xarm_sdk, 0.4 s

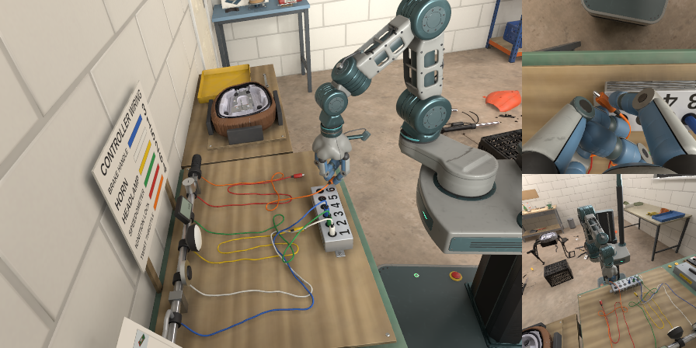R 420 -37 75, 0 0 -100, 58 81 0, 0, tips 0 18 133, 13 0 159, 0 -20 97, -14 0 159. Base. Camera 439 866 790, 17 -78 -60, -98 -12 -12
arm.set_servo_cartesian([420.5, -37.1, 75.3, -179.7, 0.1, 144.3])
arm.set_gripper_position(0)
arm.move_thumb(0.0, 18.4, 132.6)
arm.move_index(13.1, 0.0, 159.4)
arm.move_middle(0.0, -19.6, 97.1)
arm.move_ring(-13.9, 0.0, 159.3)
base.move(0.0, 0.0, 0.0)

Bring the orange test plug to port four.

arm.set_servo_cartesian([420.0, -37.1, 71.4, -179.8, 0.1, 145.2])
arm.move_thumb(0.0, 25.1, 126.4)
arm.move_index(3.6, 0.0, 155.3)
arm.move_middle(0.0, -23.4, 98.0)
arm.move_ring(-3.2, 0.0, 154.0)
